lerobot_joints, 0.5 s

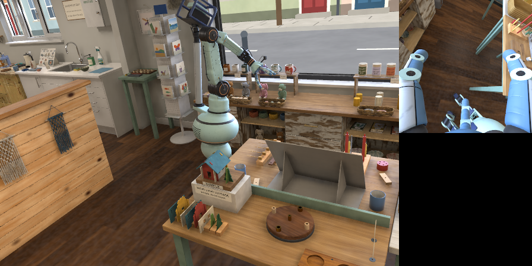R joints -7 -18 142 -64 53 -147, 305 -143 287, 31 -68 -66, -94 -33 -10, 142, tips 0 -82 147, 71 41 147, -71 41 147. Torso joints 282. Base. Camera -1141 -1942 987, 39 82 -42, 87 -48 -14
{"j1.pos": -6.7, "j2.pos": -18.1, "j3.pos": 141.8, "j4.pos": -64.5, "j5.pos": 53.1, "j6.pos": -146.6, "grip.pos": 100, "thumb_x.pos": 0.0, "thumb_y.pos": -81.8, "thumb_z.pos": 146.7, "index_x.pos": 70.7, "index_y.pos": 40.7, "index_z.pos": 146.7, "middle_x.pos": -70.7, "middle_y.pos": 40.8, "middle_z.pos": 146.7, "t1.pos": 282.3, "forward.pos": 0.0, "left.pos": 0.0, "turn_left.pos": 0.0}

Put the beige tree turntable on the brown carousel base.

{"j1.pos": -6.6, "j2.pos": -18.1, "j3.pos": 141.9, "j4.pos": -64.5, "j5.pos": 53.0, "j6.pos": -146.6, "grip.pos": 100, "thumb_x.pos": 0.0, "thumb_y.pos": -81.8, "thumb_z.pos": 146.7, "index_x.pos": 70.7, "index_y.pos": 40.7, "index_z.pos": 146.8, "middle_x.pos": -70.7, "middle_y.pos": 40.7, "middle_z.pos": 146.8, "t1.pos": 282.2, "forward.pos": 140.4, "left.pos": -74.2, "turn_left.pos": -15.2}
